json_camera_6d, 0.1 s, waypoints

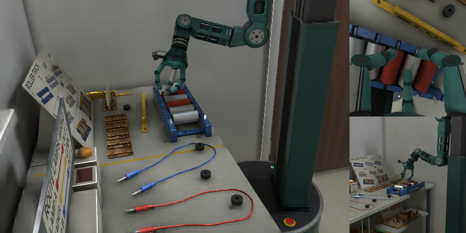R -28 -104 1282, -28 88 37, -4 -40 92, 44, tips 0 -31 153, 26 15 153, -26 15 153. Base. Camera 603, -5 -89 -46
{"arm": {"position": [-0.028, -0.104, 1.282], "rotation": [-0.959, -0.241, -0.148, -0.041, -0.400, 0.916], "gripper": 0.044, "thumb": [0.000, -0.031, 0.153], "index": [0.026, 0.015, 0.153], "middle": [-0.026, 0.015, 0.153]}, "base": [0.000, 0.000, 0.000]}

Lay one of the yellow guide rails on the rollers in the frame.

{"arm": {"position": [-0.080, -0.108, 1.294], "rotation": [-0.921, -0.389, 0.028, 0.169, -0.333, 0.928], "gripper": 0.035, "thumb": [0.000, -0.026, 0.153], "index": [0.022, 0.013, 0.153], "middle": [-0.021, 0.012, 0.153]}, "base": [0.000, 0.000, 0.000]}
